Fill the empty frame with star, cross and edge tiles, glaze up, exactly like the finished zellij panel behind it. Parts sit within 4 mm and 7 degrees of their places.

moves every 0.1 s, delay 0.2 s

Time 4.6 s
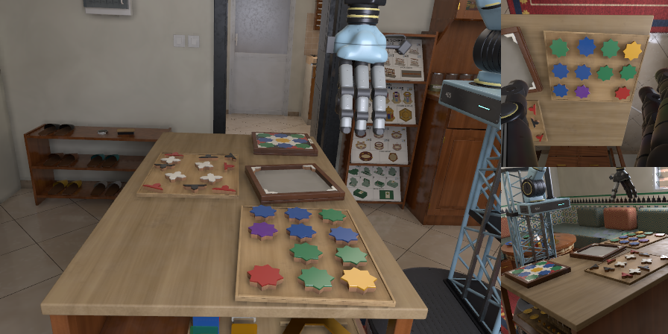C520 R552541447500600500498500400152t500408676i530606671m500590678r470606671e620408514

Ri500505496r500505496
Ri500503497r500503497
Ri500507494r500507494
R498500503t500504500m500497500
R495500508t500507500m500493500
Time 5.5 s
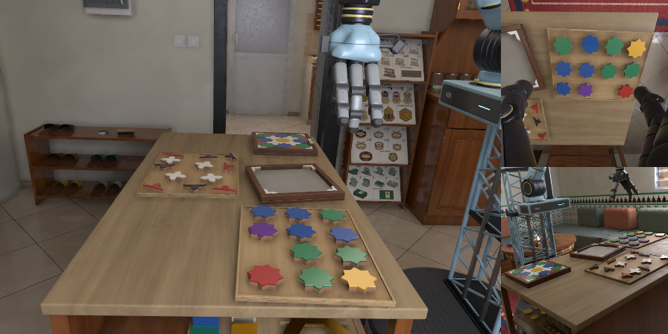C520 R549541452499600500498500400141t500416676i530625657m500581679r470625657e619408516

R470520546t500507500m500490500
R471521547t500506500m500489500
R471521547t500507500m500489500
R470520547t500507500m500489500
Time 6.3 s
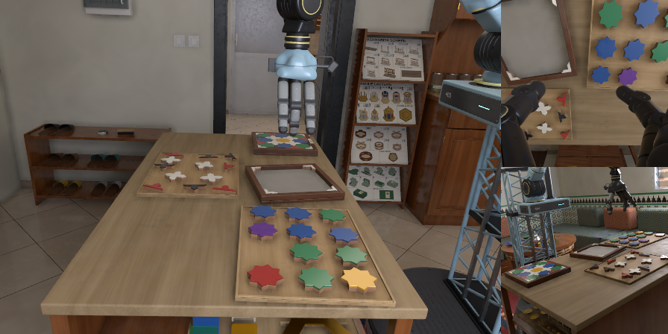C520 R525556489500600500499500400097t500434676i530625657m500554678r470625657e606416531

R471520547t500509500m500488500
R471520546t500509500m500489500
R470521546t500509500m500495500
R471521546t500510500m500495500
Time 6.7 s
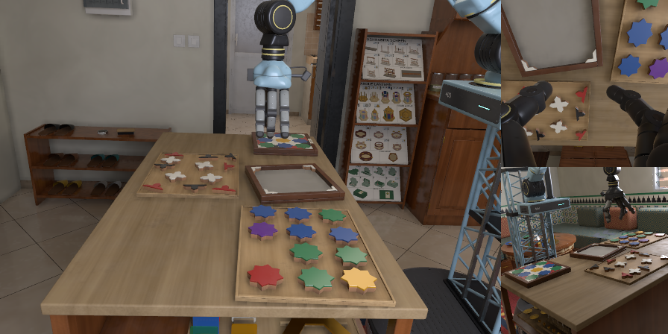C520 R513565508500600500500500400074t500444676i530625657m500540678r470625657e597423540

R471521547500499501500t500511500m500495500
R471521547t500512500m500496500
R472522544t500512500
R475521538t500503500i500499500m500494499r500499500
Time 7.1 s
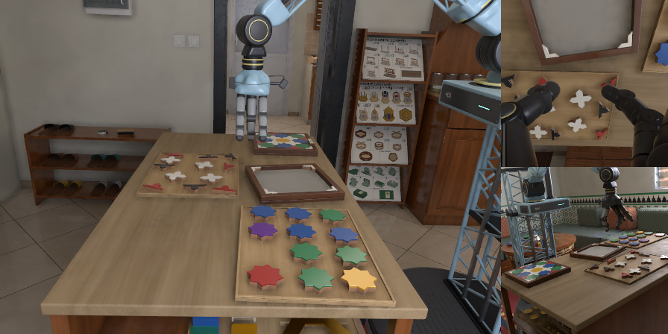C520 R501573528501600500501500400056t500455676i530625657m500534678r470625657e589433550

R482518529t500510498i500496503m500482495r500496503
R488514519t500502500i500500499m500501500r500500499
R494509509t500503500i500501499m500501501r500501499
R498505503i500503498m500510503r500503498
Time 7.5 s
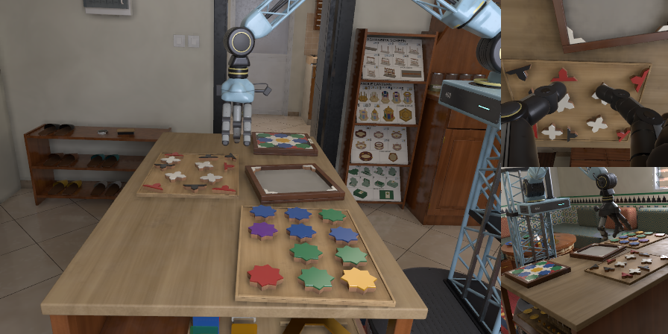C520 R491581542500600500501500400035t500464675i530622659m500522676r470622659e583443558

Rm500505501
hold
hold
B505500500
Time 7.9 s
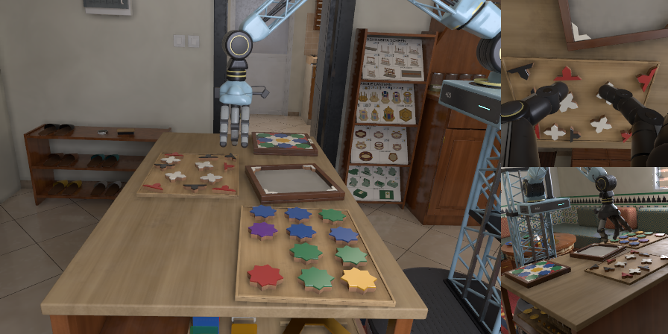C520 R490582544500600500501500400043t500465676i530626656m500531678r470626656e582446559

B518500500
B534500500
B547500500
B551500501
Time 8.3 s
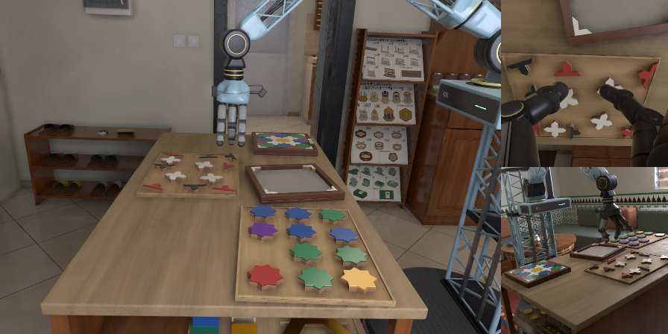C520 R486582544499600500501500400043t500465676i530625657m500532678r470625657e579445559

B547500501
B536500500
B520500500
hold
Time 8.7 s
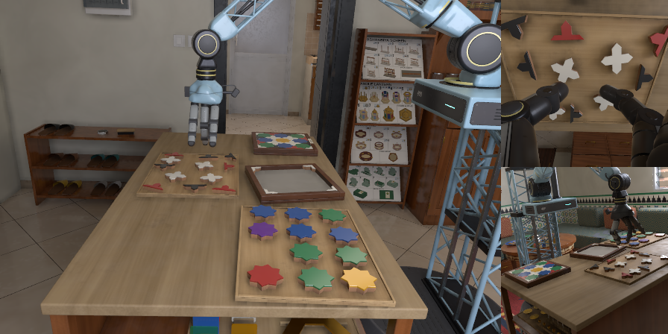C520 R465583544500600500501500400043t500465676i530625657m500532678r470625657e559446559

hold
hold
hold
hold
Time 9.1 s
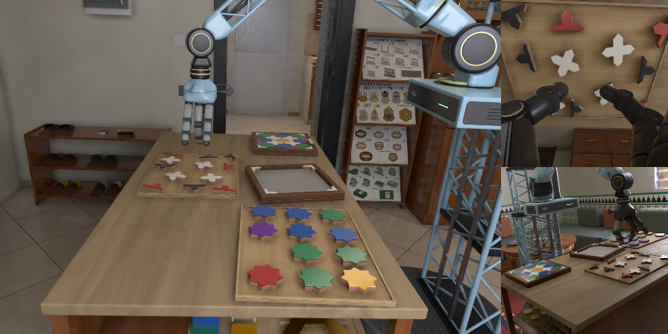C520 R463582544500600500501500400043t500465676i530625657m500532678r470625657e554446559

hold
hold
R497496502500503500500
R494492505500506500500
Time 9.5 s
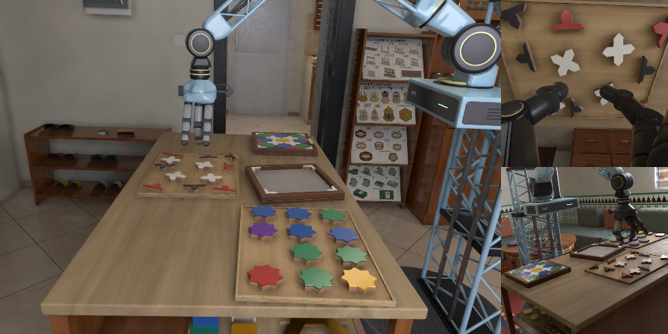C520 R463582544500600500501500400043t500465676i530625657m500532678r470625657e554446559

R487494509500512500500
R481502513500517500500
R477511516500519500500
R474517518500520500500
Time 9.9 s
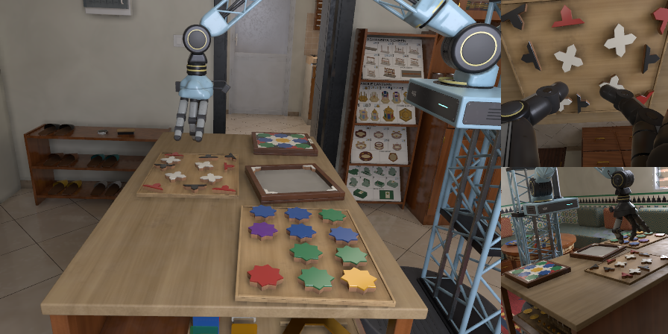C520 R459580547500600500489500401043t500465676i530625657m500532678r470625657e554446559

R473519520500520500500
R472521519500520500500
R473522519500519500500
R473524518501519501500
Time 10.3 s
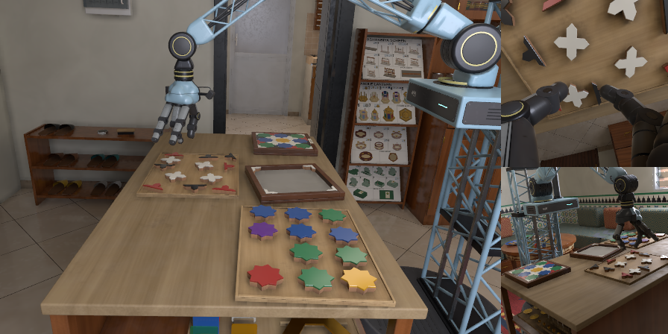C520 R448586554501600500461500408043t500465676i530625657m500532678r470625657e548457559

R475525517501519501500
R479526514500519501500
R485524511500514501500
R491521508501509501500
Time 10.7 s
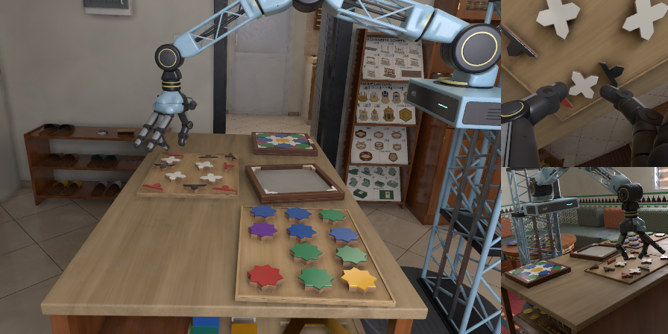C520 R437596561501600500436500423043t500465676i530625657m500532678r470625657e541474558

R495512503
hold
R500501500
hold
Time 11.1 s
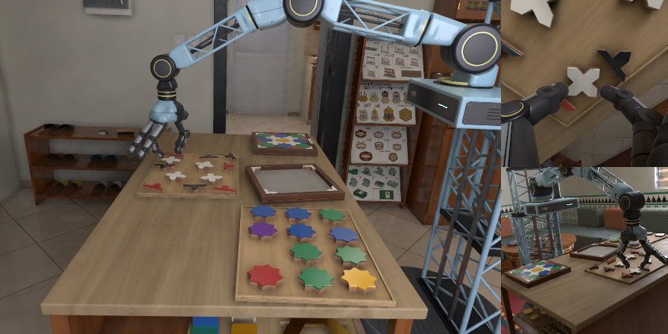C520 R434603564500600500428500431043t500465676i530625657m500532678r470625657e538486558

hold
hold
R501507500500501500500t500503500m500496500
R502513500t500506500m500493500
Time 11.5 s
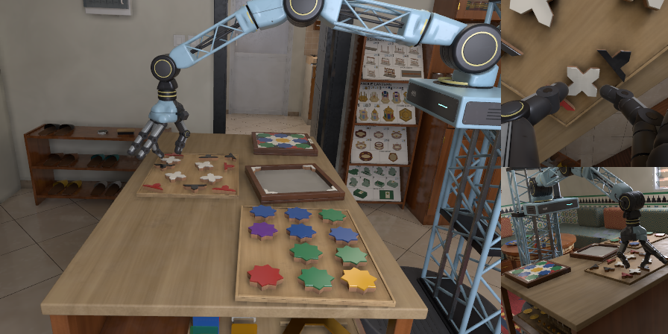C520 R434603564500600500428500431043t500465676i530625657m500532678r470625657e538485558

R502512500t500509500m500490500
R500505500t500511500m500489500
Rt500511500m500490500
R500502500t500506500m500495500
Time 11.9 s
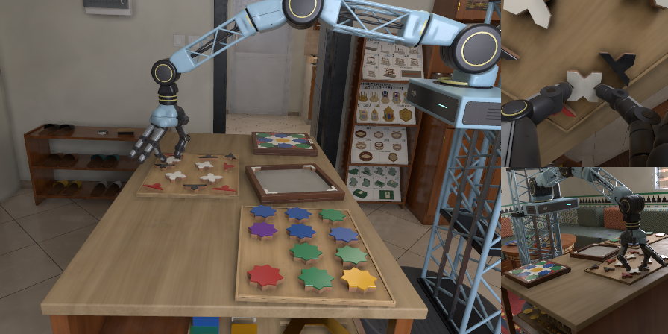C520 R434606564500600500427500431029t500472676i530625657m500524678r470625657e538487558

Rt500504500m500499500
Rt500504499i500499501m500491497r500499501
Rt500513495i500496504m500478491r500496504
Rt500520491i500492507m500467483r500492507
R500501500i500491507r500491507
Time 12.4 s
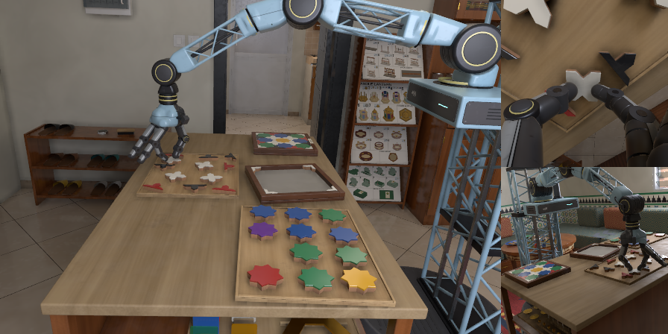C520 R434606564500600500427500431018t500478676i530625657m500519679r470625657e538487558

Rt500519491i500492507m500468484r500492507
R500500500t500519492i500492506m500469485r500492506
Ri500492505r500492505
R500498500i500492505r500492505
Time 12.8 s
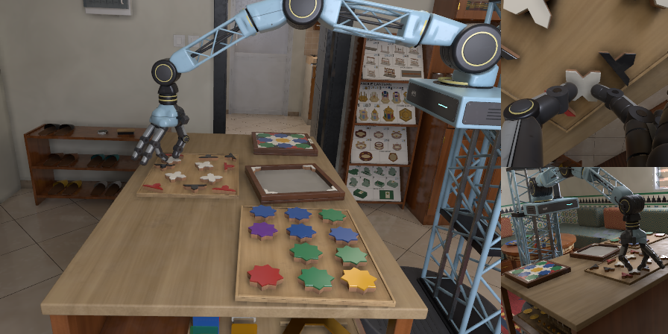C520 R434606564500600500427500431018t500478676i530614665m500519679r470614665e538487558

R500497500t500518492i500493504r500493504
R500493500i500493504m500470485r500493504
R501489500i500493504r500493504
R505485498
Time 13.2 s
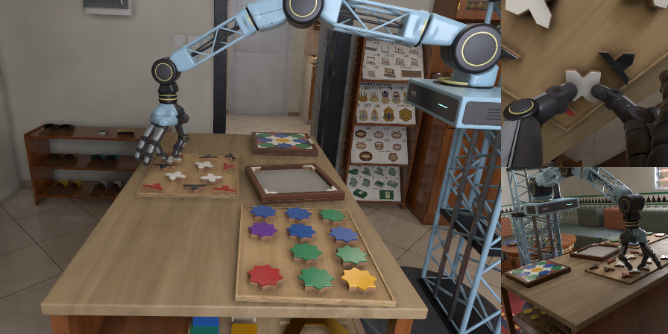C520 R434605564500600500427500431018t500478676i530605671m500519679r470605671e538486558

R512483496500499500500i500496502m500469485r500496502
R524484492500497500500
R536486488500497500500
R546491485500497499500t500519492i500498501r500498501
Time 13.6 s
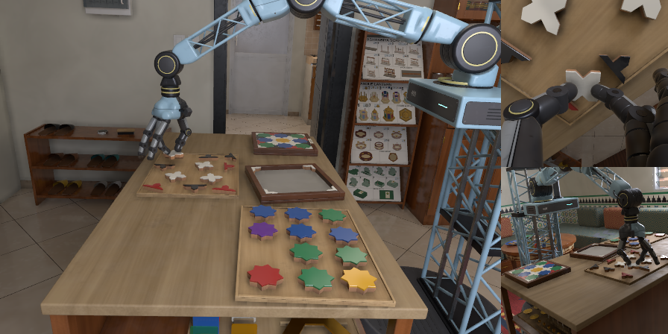C520 R437599563499600500428500431018t500478676i530599675m500519679r470599675e540479558

R551495483500496499500
R554497483499496499500
R555497483499496499500
R554497483500497499500
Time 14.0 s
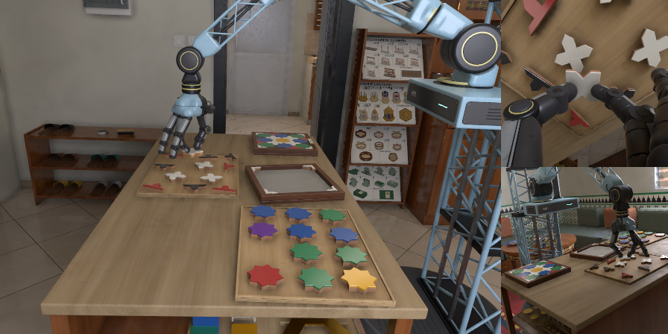C520 R457595556499600500432500427018t500478676i530597676m500519679r470597676e547458557

R553499482500497499500
R553498481500496499500
R554498482500496499500
R554498482500497499500
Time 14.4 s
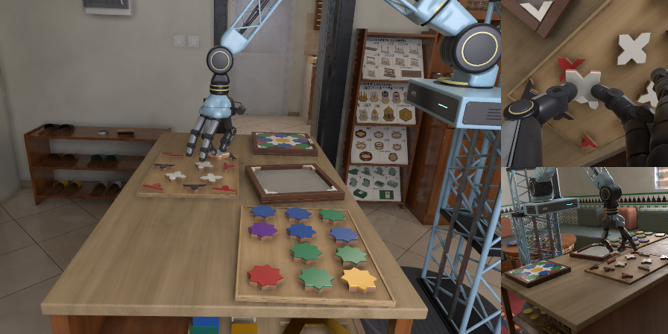C520 R479594549499600500436499424018t500478676i530597676m500519679r470597676e556442554

R554499482500497499500
R553500482500496499500
R553502483500496499500
R548505484500496498500
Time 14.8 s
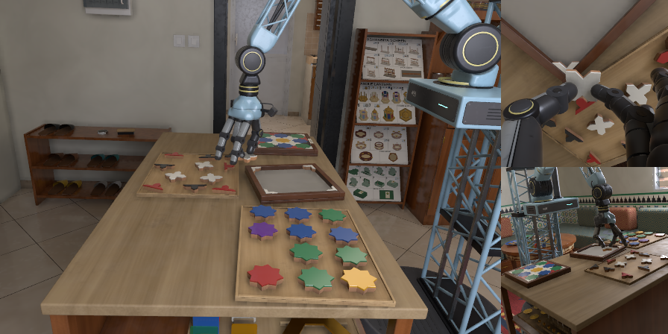C520 R502593542499600500440500420018t500478676i530597676m500519679r470597676e565430550

R541508486500497499500
R529512490500498499500
R519513494500498499500
R509510498
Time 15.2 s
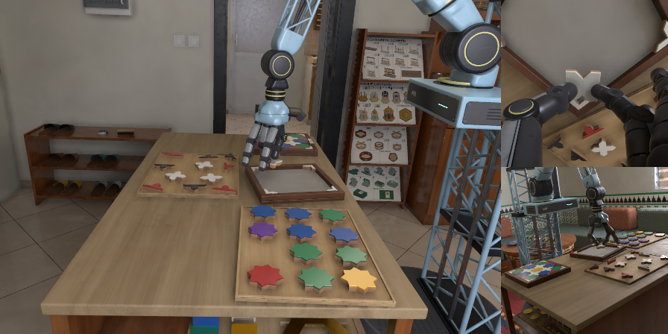C520 R521595535499600500444500417018t500478676i530597676m500519679r470597676e570423545

hold
hold
hold
hold
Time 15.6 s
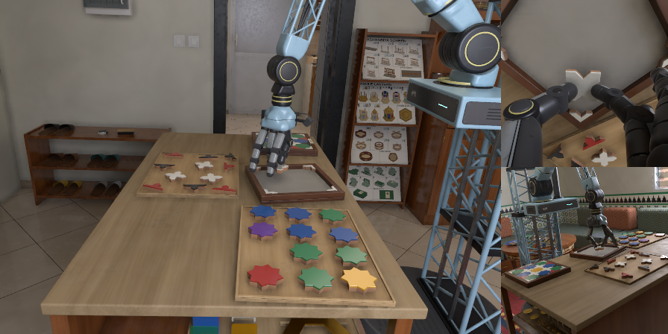C520 R524598534500600500445500417018t500478676i530597676m500519679r470597676e569424543

hold
hold
R499502500
hold
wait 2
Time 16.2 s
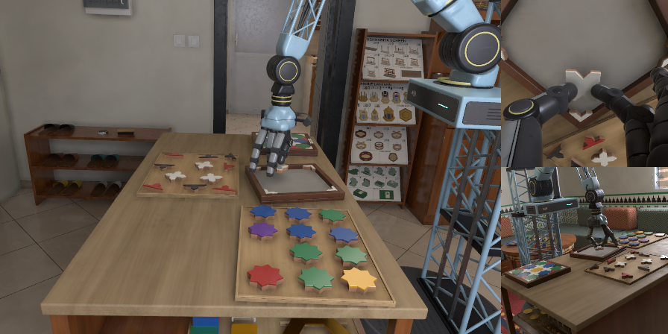C520 R524598534500600500445500417018t500478676i530597676m500519679r470597676e569424544

R501505500t500516493i500499500m500473487r500499500
R501508501t500513495m500478490
R501509501t500511496i500499500m500481492r500499500
R501506500t500509497i500498500m500484494r500498500
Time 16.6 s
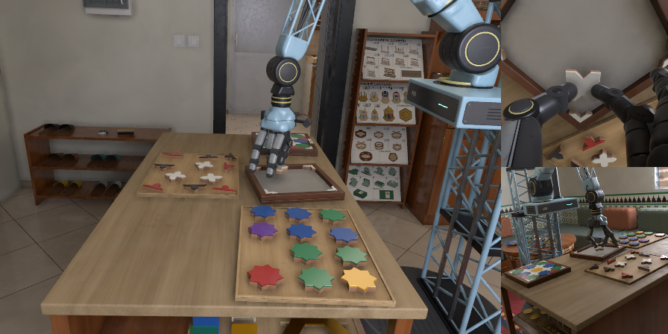C520 R524599534500600500445500417018t500478676i530596676m500519679r470596676e568425544

R501506500t500507497i500499500m500486494r500499500
R500506500m500487495
R500507500t500506498m500489496
R500507500t500506498
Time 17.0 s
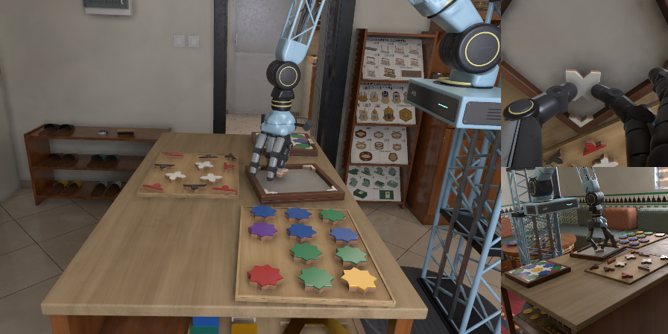C520 R525602535500600500445500417018t500478676i530594676m500519679r470594676e567427543

R500508500m500490496
R500508500t500505498i500501500r500501500
R500506500m500491496
Ri500502499m500491497r500502499
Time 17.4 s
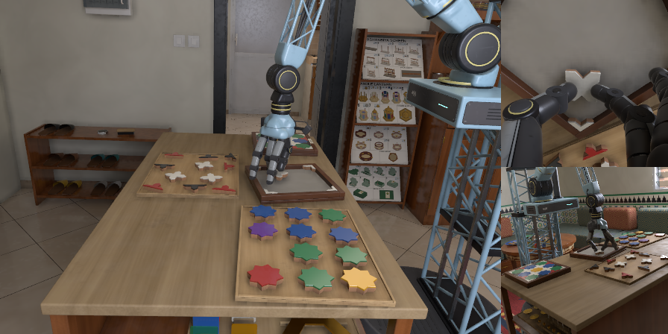C520 R524605535500600500445500417018t500478676i530594676m500519678r470594676e565429543

Ri500502499r500502499
Ri500502499r500502499
Ri500502499m500492497r500502499
Rt500501499i500508496m500497498r500508496
R500501500t500494500i500517490m500506499r500517490
Rt500489500i500521487m500513500r500521487
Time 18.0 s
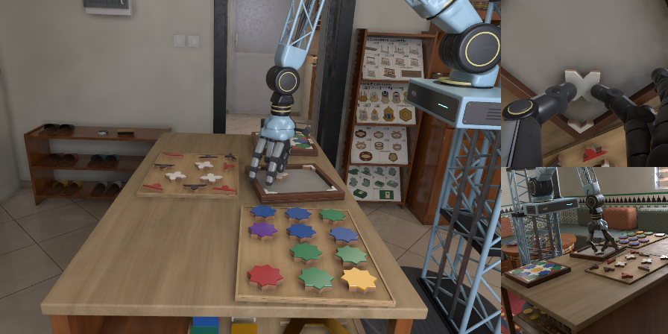C520 R524605535500600500445500417018t500477676i530598675m500519678r470598675e564429543

Rt500488501i500519487m500513501r500519487
Ri500512490r500512490
Rt500496500
Rt500499500r500503497
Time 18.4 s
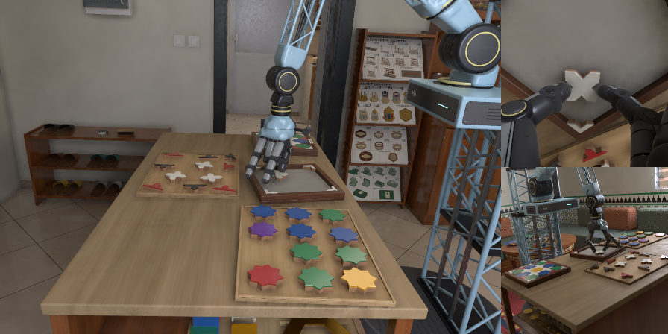C520 R524605535500600500445500417039t500468676i530621661m500530678r470621660e564429543

hold
R500500500
R500498500
R500495500r500505496
R500492500
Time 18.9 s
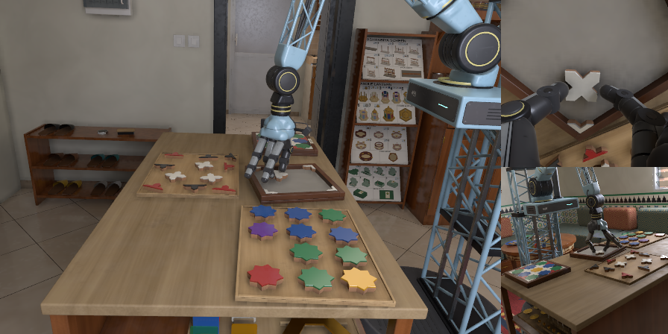C520 R524605535500600500445500417043t500465676i530624657m500532678r470622660e564429543

R496488499r500502498
R489486498
R477486496
R467490495
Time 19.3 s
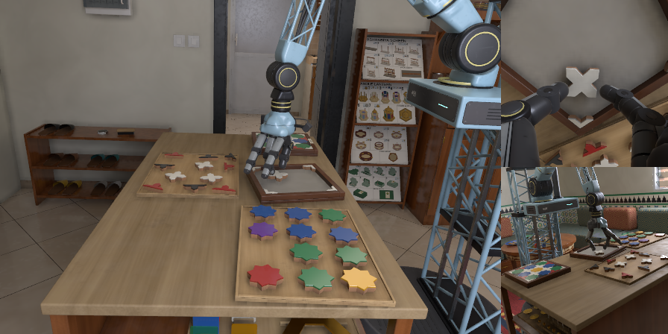C520 R524602535500600500445500417043t500465676i530624657m500532678r470625656e566427543

R458495493
R453500492
R450502492
R450503492
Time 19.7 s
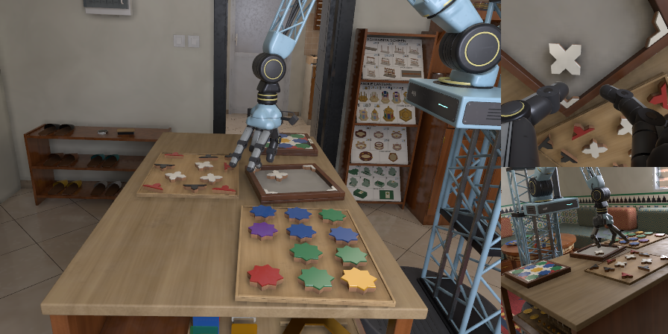C520 R511597532500600500445500417043t500465676i530624657m500532678r470625657e566428544

R451504492
R452505492499499501500
R456509492
R462512494
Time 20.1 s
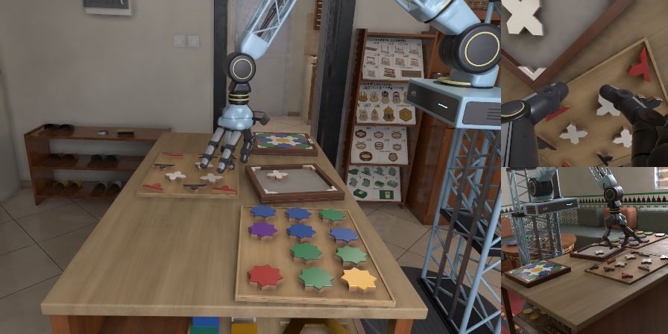C520 R491597529501600500445501417043t500465676i530624657m500532678r470625657e558437543

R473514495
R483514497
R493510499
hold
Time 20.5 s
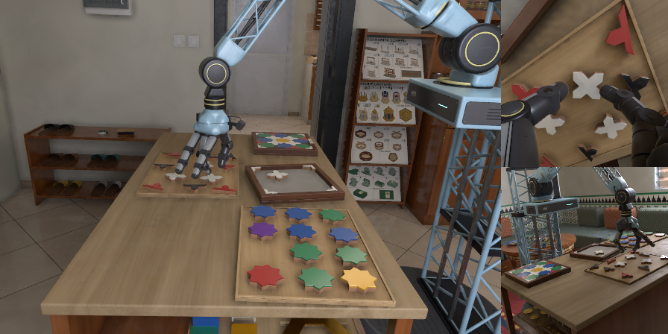C520 R475601526501600500445500416043t500465676i530624657m500532678r470625657e551449543

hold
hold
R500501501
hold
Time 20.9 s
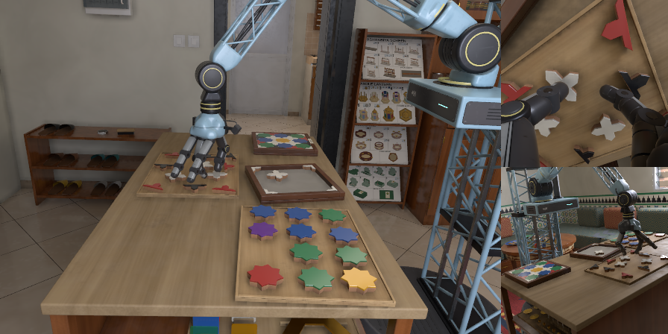C520 R473604526500600500445500416043t500465676i530624657m500532678r470625657e549451542

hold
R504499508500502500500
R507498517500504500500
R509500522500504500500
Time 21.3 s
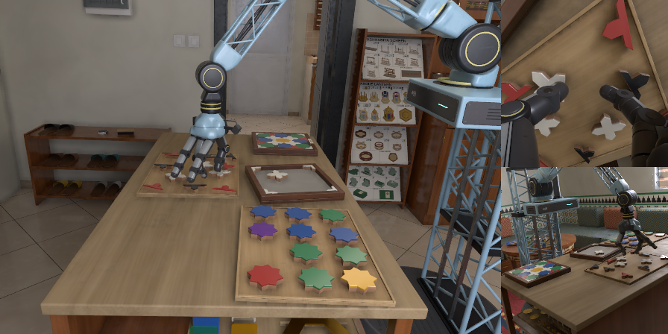C520 R473604526500600500445500416043t500465676i530624657m500532678r470625657e549451542

R509503520500504500500
R505504512
hold
hold
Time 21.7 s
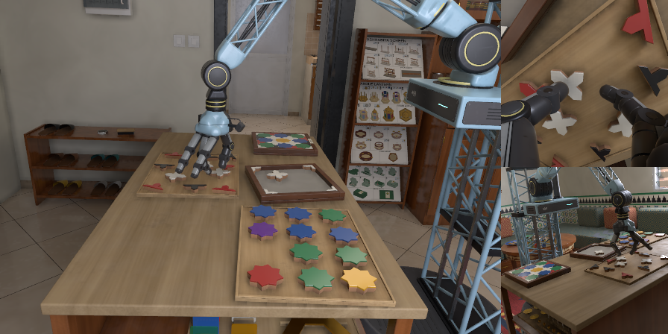C520 R476604534500600500441500419043t500465676i530624657m500532678r470625657e551449546

hold
R502500503
R504499507
R505500509
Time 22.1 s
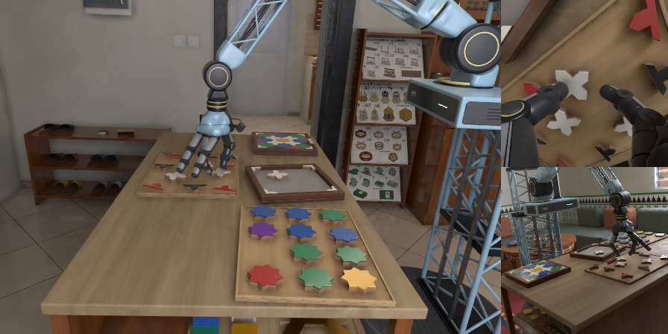C520 R476604535500600500440500420043t500465676i530624657m500532678r470625657e551449547

R505502509
hold
hold
R500501500
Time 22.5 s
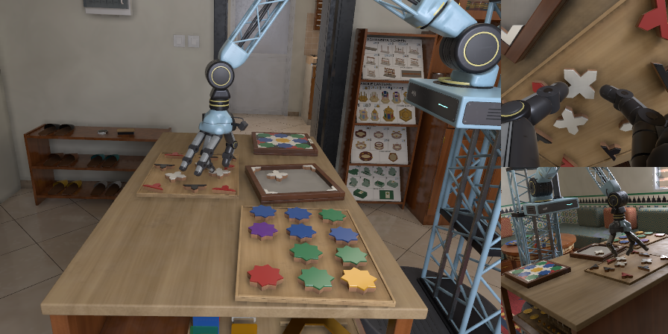C520 R478604538500600500440500420043t500465676i530624657m500532678r470625657e552447549

hold
R500502500t500502500m500498500
R500506500t500506500m500494500
R500510500t500509500m500491500
R500509500t500511500m500489500
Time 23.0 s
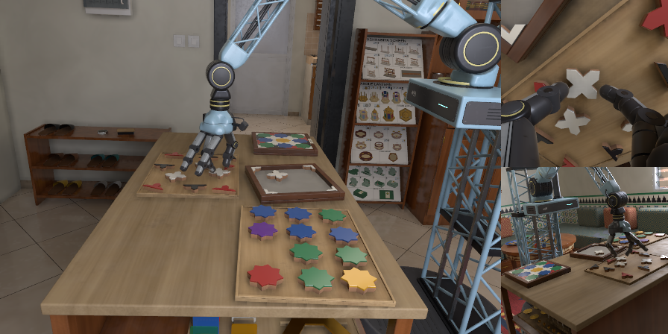C520 R478604538500600500440500420041t500466676i530624657m500531678r470625657e552447549

R500506500t500511500m500489500
Rt500504501m500494500
Rt500501500m500498499
R500503500t500509496i500498502m500485493r500496503
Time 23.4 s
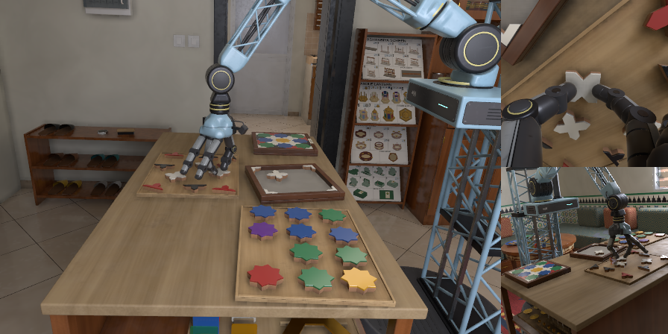C520 R478606538500600500440500420020t500477676i530624657m500520679r470625657e551449549

Rt500517492i500495504m500472486r500493506
Rt500522490i500493506m500465482r500493506
R500502500t500524489i500492506m500462480r500492506
Rt500525488i500492506m500462479r500492506
